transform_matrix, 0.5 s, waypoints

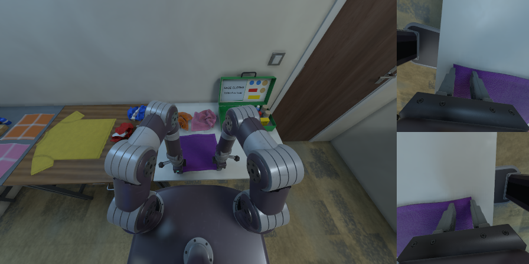R 329 -127 21, -1 0 -100, -100 -8 1, 35. L 308 115 19, 1 -1 -100, 100 8 1, 36. Base. Head 0 54. Camera 15 0 833, 58 0 -81, 0 -100 0
right matrix: 0.078 -0.997 -0.008 0.329 -0.997 -0.078 -0.002 -0.127 0.002 0.008 -1.000 0.021; gripper: 0.035
left matrix: -0.079 0.997 0.011 0.308 0.997 0.079 -0.006 0.115 -0.007 0.011 -1.000 0.019; gripper: 0.036
base: 0.000 0.000 0.000
head: 0.001 0.950

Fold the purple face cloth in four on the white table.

right matrix: 0.078 -0.997 -0.008 0.329 -0.997 -0.078 -0.002 -0.127 0.002 0.008 -1.000 0.016
left matrix: -0.079 0.997 0.010 0.309 0.997 0.079 -0.005 0.116 -0.006 0.010 -1.000 0.015
head: -0.001 0.949
